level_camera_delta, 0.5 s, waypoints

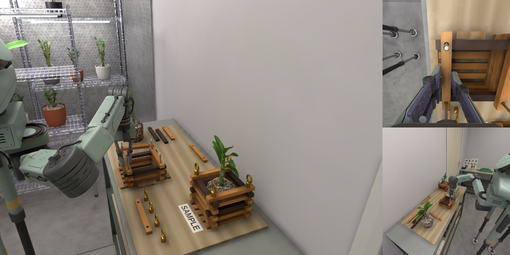R -240 539 897, 0 100 0, 92 0 39, 17. Base. Camera 1454, 1 41 91, 100 -2 0

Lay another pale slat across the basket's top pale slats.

R500501500500500500513 B500500500
